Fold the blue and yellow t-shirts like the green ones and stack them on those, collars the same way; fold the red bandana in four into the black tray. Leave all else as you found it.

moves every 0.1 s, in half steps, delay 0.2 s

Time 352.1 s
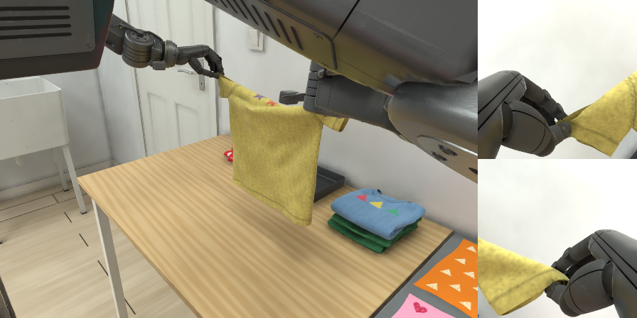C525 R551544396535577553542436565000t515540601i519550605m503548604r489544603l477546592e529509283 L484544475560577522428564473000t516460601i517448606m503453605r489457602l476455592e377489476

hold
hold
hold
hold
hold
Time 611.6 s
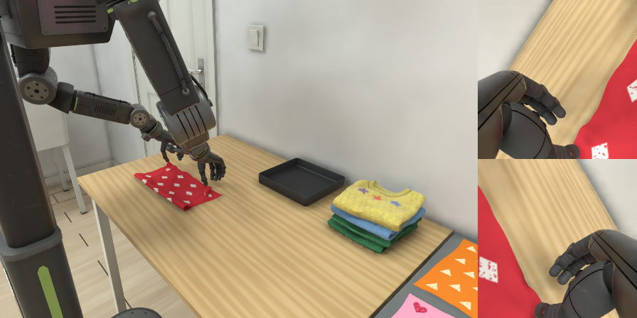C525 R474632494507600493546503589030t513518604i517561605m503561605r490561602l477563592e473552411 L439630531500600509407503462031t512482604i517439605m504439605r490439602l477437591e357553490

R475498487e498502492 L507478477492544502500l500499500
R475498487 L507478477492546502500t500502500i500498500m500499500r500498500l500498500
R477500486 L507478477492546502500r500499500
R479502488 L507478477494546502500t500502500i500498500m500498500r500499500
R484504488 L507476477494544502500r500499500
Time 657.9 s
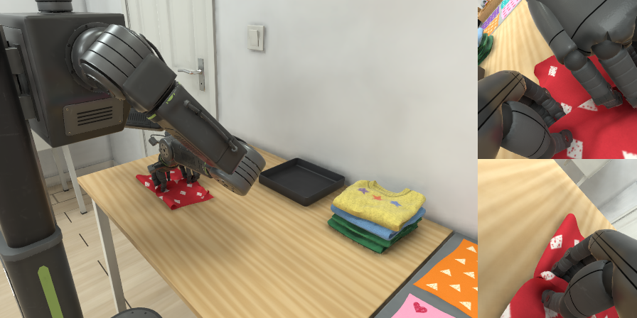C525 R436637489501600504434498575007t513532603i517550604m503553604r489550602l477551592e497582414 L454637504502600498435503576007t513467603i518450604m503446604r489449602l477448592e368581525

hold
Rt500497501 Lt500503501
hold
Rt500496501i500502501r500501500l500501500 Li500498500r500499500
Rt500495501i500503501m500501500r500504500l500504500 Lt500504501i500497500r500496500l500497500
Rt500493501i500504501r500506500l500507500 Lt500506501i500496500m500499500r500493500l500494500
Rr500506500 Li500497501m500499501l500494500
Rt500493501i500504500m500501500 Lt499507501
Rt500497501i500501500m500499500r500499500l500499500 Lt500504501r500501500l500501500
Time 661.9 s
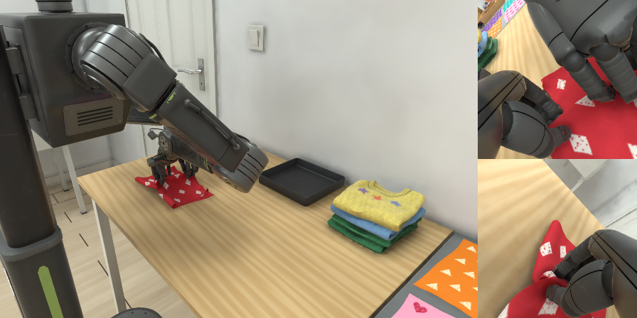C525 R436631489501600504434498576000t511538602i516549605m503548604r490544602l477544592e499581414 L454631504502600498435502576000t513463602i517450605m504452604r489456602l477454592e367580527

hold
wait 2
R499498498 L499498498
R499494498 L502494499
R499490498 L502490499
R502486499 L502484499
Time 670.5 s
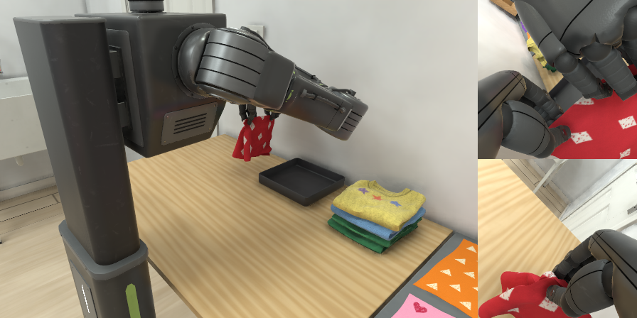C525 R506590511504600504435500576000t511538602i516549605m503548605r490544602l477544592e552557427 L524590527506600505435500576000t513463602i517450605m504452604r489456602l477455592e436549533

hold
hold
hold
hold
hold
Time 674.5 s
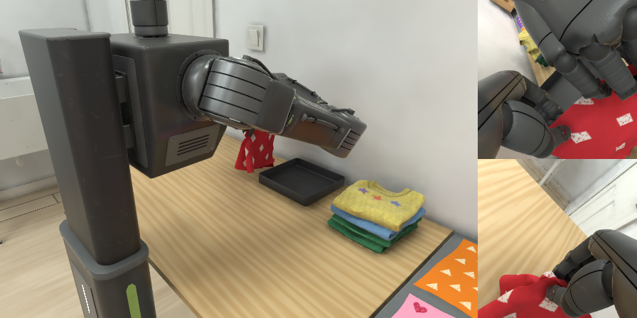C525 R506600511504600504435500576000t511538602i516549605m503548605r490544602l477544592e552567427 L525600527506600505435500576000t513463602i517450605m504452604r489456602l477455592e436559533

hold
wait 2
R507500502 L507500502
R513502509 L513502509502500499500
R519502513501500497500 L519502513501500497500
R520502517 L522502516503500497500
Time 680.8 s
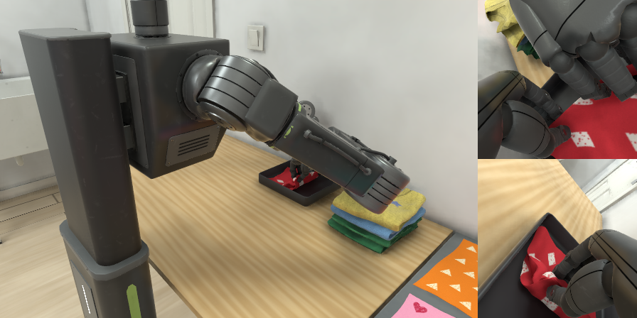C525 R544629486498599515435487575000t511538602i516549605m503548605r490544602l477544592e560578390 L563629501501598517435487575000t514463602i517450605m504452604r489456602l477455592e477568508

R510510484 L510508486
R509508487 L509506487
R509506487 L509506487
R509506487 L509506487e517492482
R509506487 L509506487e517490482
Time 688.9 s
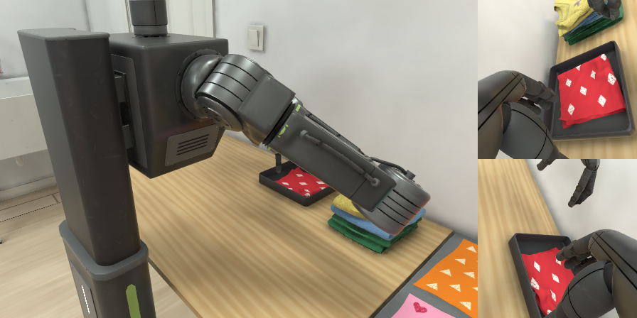C525 R526601463502600509516490598080t512493604i518586605m503585606r489586602l477584588e561577373 L515598514500600501406500533080t512507604i518414605m503415606r489414602l477415588e421552536

hold
hold
hold
hold
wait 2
L501500497
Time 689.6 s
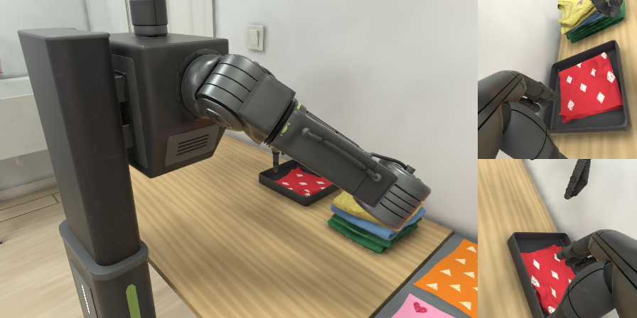C525 R525600462502600508521491597081t512490603i518588605m503590606r489590602l477588586e562576375 L512597515500600500404500530080t512510603i518411604m503410606r489410602l477415587e417551536

hold
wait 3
B494500500
B483500500
B469500501
B456500501
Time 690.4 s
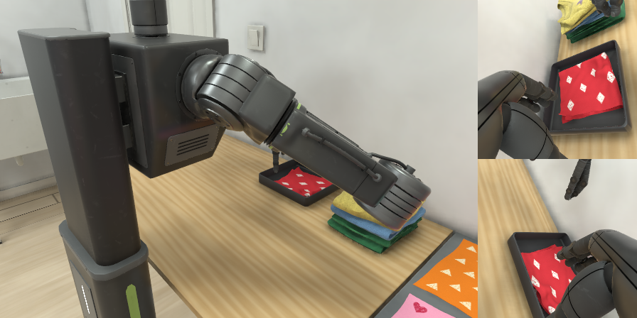C525 R524600462502600508521492597081t512490603i518588605m503590606r489590602l477588586e561576375 L512597515500600500404500530080t512510603i518411604m503410606r489410602l477415587e417551535

B446500501
B441500502
B439500502
B442500501
B448500501
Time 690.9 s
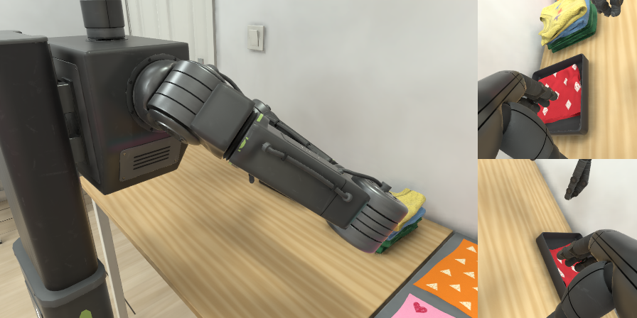C525 R506600445502600508520491598081t512490603i518588605m503590606r489590602l477588586e544576359 L493597498500600500404500529080t512510603i518411604m503410606r489410602l477415587e399551519

B457500501
B468500501
B483500501
hold
hold
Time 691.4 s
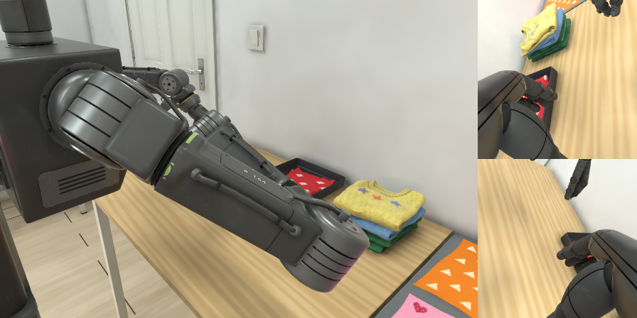C525 R487599428502600509520491598081t512490603i518588605m503590606r489590602l477588586e525576342 L474597480500600500404500529080t512510603i518411604m503410606r489410602l477415587e380551501

hold
hold
hold
hold
hold
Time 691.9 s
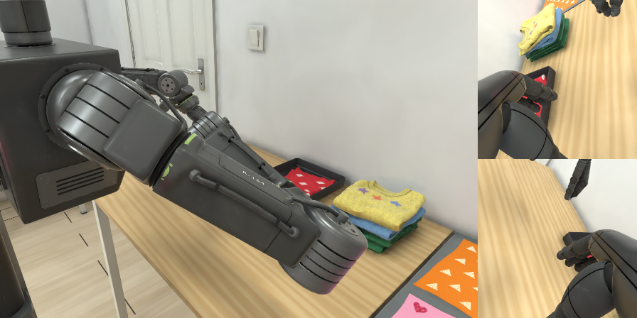C525 R487600428502600508520492598081t512490603i518588605m503590606r489590602l477588586e524576341 L474597481500600500404500529080t512510603i518411604m503410606r489410602l477415587e379551501

hold
hold
hold
hold
hold
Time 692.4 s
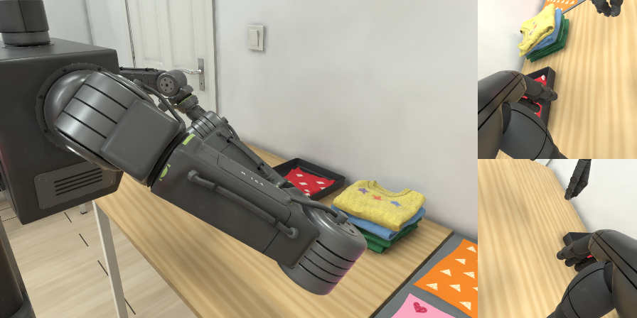C525 R487600428502600508520491598081t512490603i518588605m503590606r489590602l477588586e524576341 L474597480500600500404500529080t512510603i518411604m503410606r489410602l477415587e379551500

hold
hold
hold
hold
hold
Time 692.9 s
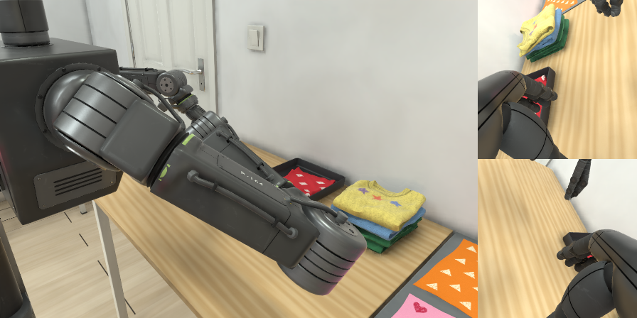C525 R486600428502600508520491598081t512490603i518588605m503590606r489590602l477588586e524576341 L474597480500600500404500529080t512510603i518411604m503410606r489410602l477415587e379551500

hold
hold
hold
hold
hold
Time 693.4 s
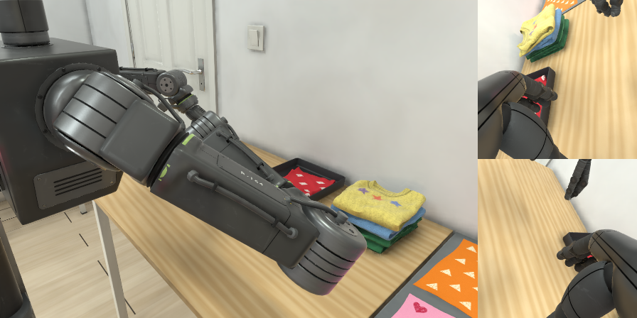C525 R486600428502600508520491598081t512490603i518588605m503590606r489590602l477588586e524576341 L474597480500600500404500529080t512510603i518411604m503410606r489410602l477415587e379551500

done
